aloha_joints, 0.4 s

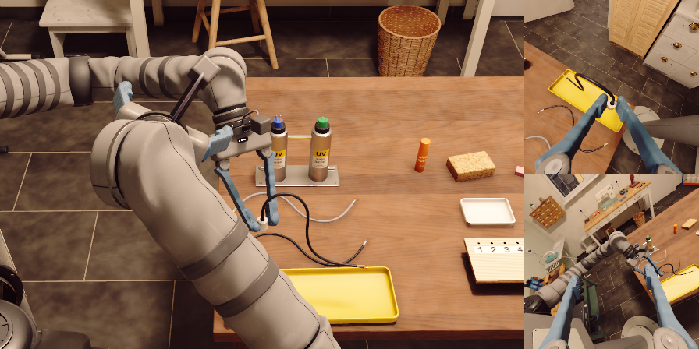R joints 76 39 -19 143 -120 108 28, 345 -61 492, 42 76 -50, 70 -62 -36, 124. L joints 58 29 -55 104 -118 90 -58, 491 -35 188, -6 -68 -73, -100 9 0, 16. Camera 108 -701 1059, 35 62 -70, 87 -49 1
[1.011, 0.502, -0.956, 1.813, -2.061, 1.575, -1.018, 0.13, 1.324, 0.675, -0.335, 2.493, -2.088, 1.884, 0.484, 1.00]

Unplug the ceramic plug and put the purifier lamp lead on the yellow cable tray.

[0.950, 0.496, -0.981, 1.770, -2.066, 1.535, -1.103, 0.00, 1.324, 0.675, -0.334, 2.493, -2.088, 1.883, 0.484, 1.00]
